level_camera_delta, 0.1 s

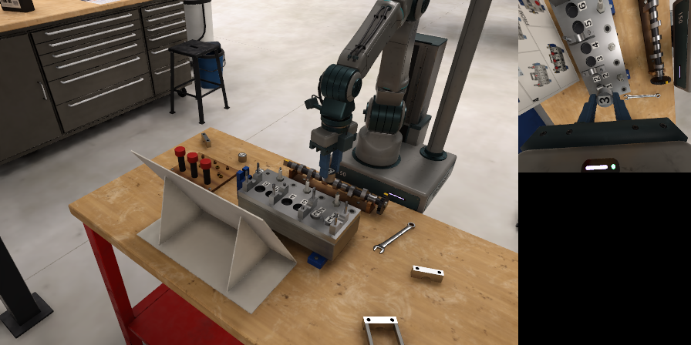R 173 541 771, 0 100 0, 78 0 63, 30. Base. Camera 783, 0 58 81, 100 0 0

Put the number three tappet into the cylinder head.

R455515516499482501490 B500500500
